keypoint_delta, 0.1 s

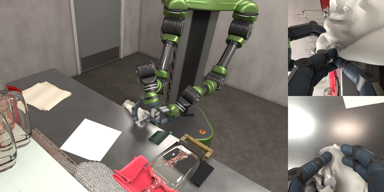R 25 625 748, -34 89 -29, -84 -15 52, 15, tips 0 -15 144, 12 16 146, -12 17 146. L 86 635 776, -89 4 -46, 8 99 -7, 0, tips 0 3 146, 12 -5 148, -12 -2 146. Camera 1403, 4 55 84, 100 -7 0

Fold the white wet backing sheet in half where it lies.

R500503500504500498496499502t500498501i500499499m500500501 L500500500t500476485i500522488m500516491
